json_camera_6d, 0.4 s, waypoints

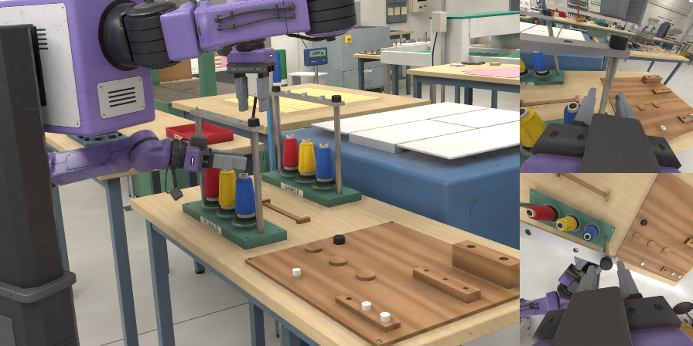R -14 -148 1488, 6 97 25, 89 6 -45, 39. L -46 -27 1512, 98 10 18, 15 23 -96, 38. Base. Camera 534, -6 -97 -25
{"right": {"position": [-0.014, -0.148, 1.488], "rotation": [0.454, -0.245, 0.857, 0.889, 0.063, -0.453], "gripper": 0.039}, "left": {"position": [-0.046, -0.027, 1.512], "rotation": [0.136, -0.967, -0.214, 0.153, 0.234, -0.960], "gripper": 0.038}, "base": [0.000, 0.000, 0.000]}

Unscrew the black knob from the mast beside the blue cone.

{"right": {"position": [-0.014, -0.120, 1.493], "rotation": [0.454, -0.249, 0.856, 0.889, 0.057, -0.455], "gripper": 0.039}, "left": {"position": [0.010, -0.021, 1.523], "rotation": [0.137, -0.967, -0.213, 0.153, 0.234, -0.960], "gripper": 0.038}, "base": [0.000, 0.000, 0.000]}
